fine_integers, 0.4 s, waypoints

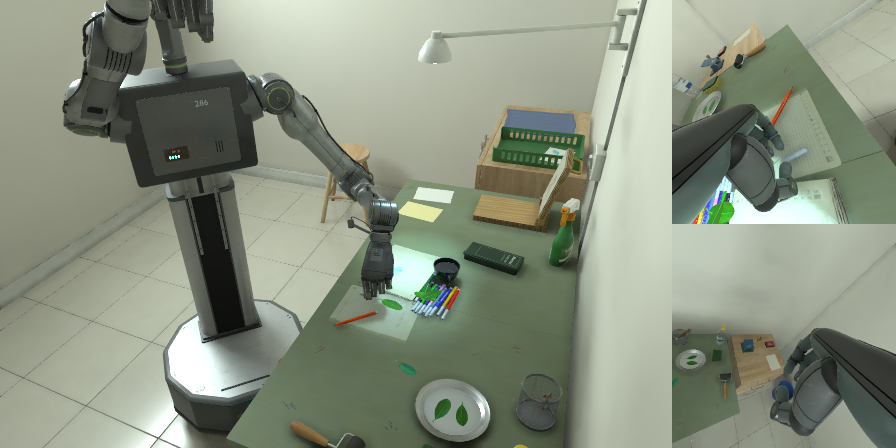R 708 28 1577, 0 0 -100, 100 0 0, 10, tips 21 35 128, 21 76 130, 7 51 88, -12 48 79, -26 47 70. L 485 408 768, -10 7 -99, -82 56 12, 11, tips 21 -36 128, 21 -76 130, 7 -52 88, -12 -48 78, -25 -46 71. Camera 1549 -54 1738, -80 27 -53, 35 94 -5
70816,2829,157726,-22214,-22213,49,1037,2063,3548,12821,2122,7587,12968,729,5143,8815,-1173,4803,7880,-2554,4658,7046,48524,40819,76835,14360,-27218,-1679,1055,2052,-3558,12756,2072,-7619,12961,727,-5168,8806,-1173,-4822,7849,-2476,-4649,7086

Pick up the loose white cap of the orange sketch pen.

70814,2833,157728,-22212,-22215,23,1055,2067,3535,12825,2115,7601,12974,721,5161,8778,-1181,4839,7857,-2527,4659,7029,48710,40781,74616,14363,-27228,-1688,1082,2047,-3559,12746,2019,-7615,12947,720,-5177,8807,-1182,-4837,7863,-2496,-4644,7087
